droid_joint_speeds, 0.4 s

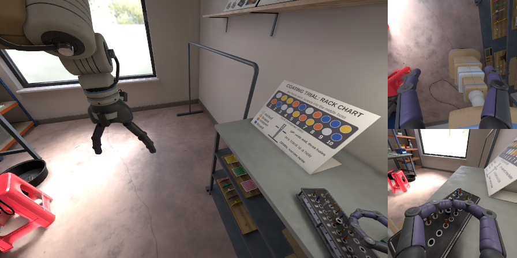R joints 114 137 -130 114 -27 39 132, 272 -442 908, 81 54 -24, 55 -83 0, 0, tips 0 -9 130, 0 7 130. L joints 140 13 -121 92 -72 45 -107, 400 177 1058, 0 0 -100, 0 -100 0, 126, tips 0 75 146, 0 -74 147. Torso joints 451. Base. Head -2 36. Camera 111 -5 1336, 81 -2 -59, -3 -100 0

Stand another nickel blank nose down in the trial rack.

[-0.01, 0.00, -0.06, -0.11, 0.01, 0.09, -0.09, 1.00, 0.000, 0.000, 0.000, 0.000, 0.000, 0.000, 0.00, 0.00, 0.00, 0.00, 0.00, 0.00, 0.00, 0.00, 0.000, 0.000, 0.000, 0.000, 0.000, 0.000, 0.000, 0.000, 0.000, 0.000, 0.00, 0.00]
